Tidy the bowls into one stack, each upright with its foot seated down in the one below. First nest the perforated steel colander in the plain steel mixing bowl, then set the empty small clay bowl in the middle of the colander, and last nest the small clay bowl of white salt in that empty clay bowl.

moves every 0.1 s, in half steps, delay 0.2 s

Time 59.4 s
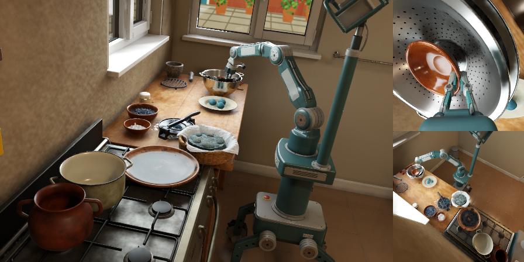C525 R568675816486597519557524421004

R503516497
R503506497
hold
hold
R500498497498500499516
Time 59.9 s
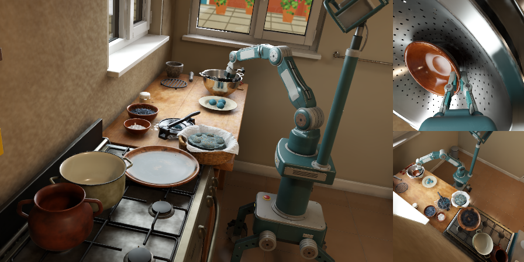C525 R568680817485597520557524421004

hold
hold
hold
R503490497
R505478494
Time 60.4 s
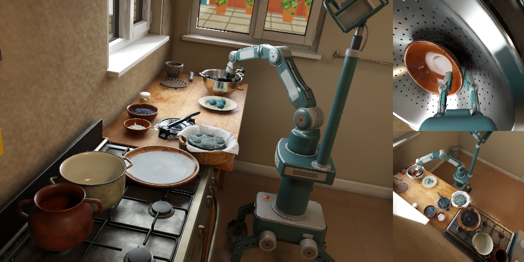C525 R568680816486597519557523421022

R508460491
R510440488
R511420483
R513404477
R505406465502498501510
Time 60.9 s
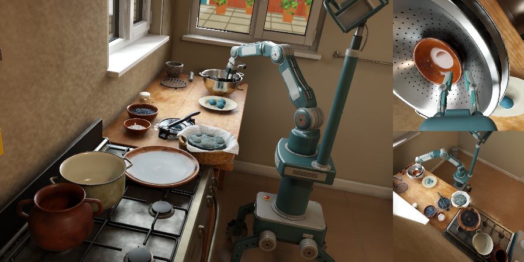C525 R569671815486597519557524421022

R490422448502492501500
R473448429500488500500
R457472414500484503500
R446490405500480503500
R444494404500480503500
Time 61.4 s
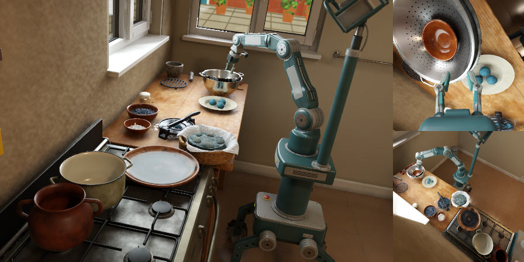C525 R566652801484597519562525425032

R443496405500480503500
R444498404500480503500
R444498404502480504500
R446496405502480504500
R445496406500480503500
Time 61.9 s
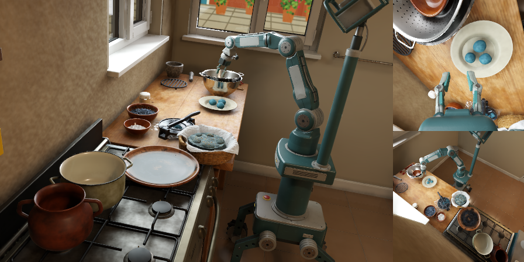C525 R550652775478596516574527439032

R445498406500480503500
R444498404500480503500
R446496405500480503500
R445498406500480503500
R445498406501480506500
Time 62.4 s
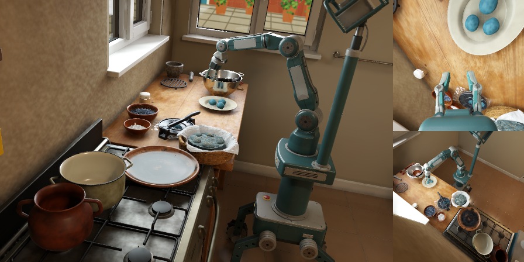C525 R535652750473595513584530454032

R443500405501480506500
R446498405500480503500
R445498406500480503500
R445498406500480503500
R446500408500480503500
